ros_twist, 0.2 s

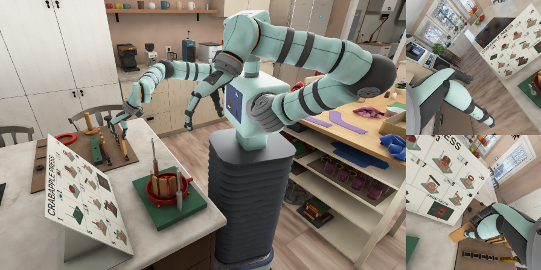R 562 31 204, 1 2 -100, 99 -13 0, 4, tips 13 31 106, 19 49 106, 2 47 105. L 312 392 422, 0 0 -100, -91 -42 0, 81, tips 13 10 103, 18 -89 104, 3 -90 105. Base. Camera 433 847 644, -22 -84 -49, -97 24 1

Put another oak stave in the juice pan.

right_twist: {linear: {x: -0.151, y: 0.175, z: 0.064}, angular: {x: 0.06, y: 0.00, z: -0.54}}
right_gripper: {position: 0.000}
right_thumb: {thumb_x: 0.000, thumb_y: 0.000, thumb_z: 0.000}
right_index: {index_x: 0.000, index_y: 0.000, index_z: 0.000}
right_middle: {middle_x: 0.000, middle_y: 0.000, middle_z: 0.000}
left_twist: {linear: {x: 0.000, y: 0.000, z: 0.000}, angular: {x: 0.00, y: 0.00, z: 0.00}}
left_gripper: {position: 0.081}
left_thumb: {thumb_x: 0.000, thumb_y: 0.000, thumb_z: 0.000}
left_index: {index_x: 0.000, index_y: 0.000, index_z: 0.000}
left_middle: {middle_x: 0.000, middle_y: 0.000, middle_z: 0.000}
cmd_vel: {linear: {x: 0.000, y: 0.000}, angular: {z: 0.00}}
